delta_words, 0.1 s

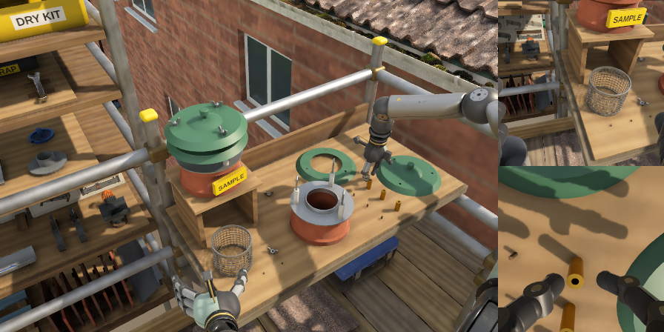R 423 978 1126, -1 100 0, 71 1 71, 27, tips 0 -24 145, 23 102 129, 0 21 147, -23 103 129. L -111 748 513, -23 40 89, 97 0 25, 126, tips 0 76 145, 23 -74 147, 0 -74 147, -23 -74 147. Base. Camera 1052, -2 63 77, 100 4 0

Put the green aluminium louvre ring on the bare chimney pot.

R away 8 tipaway 0 close 1t500500500i500501499m500500500r500500500 L right 1 tipaway 0 B500500500
